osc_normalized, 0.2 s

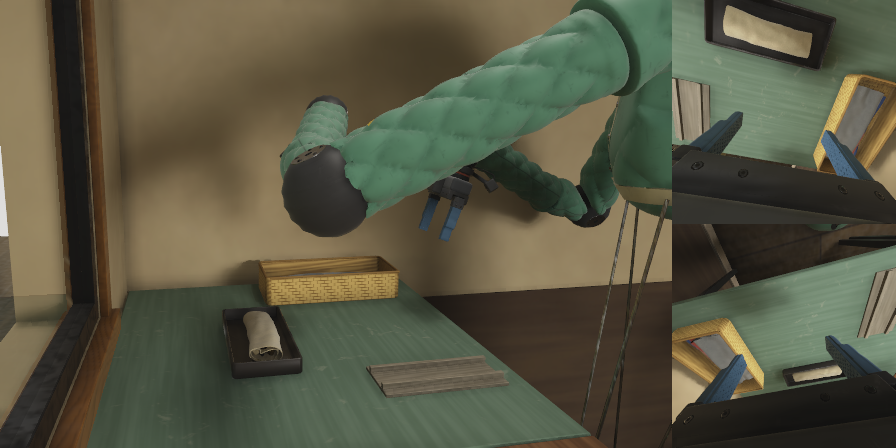R 526 -122 202, 27 21 -94, -62 78 0, 110. L 710 45 238, 1 0 -100, 62 -79 1, 110. Base. Camera 140 1219 467, 41 -89 -18, -91 -42 1

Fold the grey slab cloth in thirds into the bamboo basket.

[-0.012, 0.008, 0.003, 0.000, 0.000, 0.000, -1.00, -0.011, 0.011, 0.003, 0.000, 0.000, 0.000, -0.99, 0.000, 0.000, 0.000]
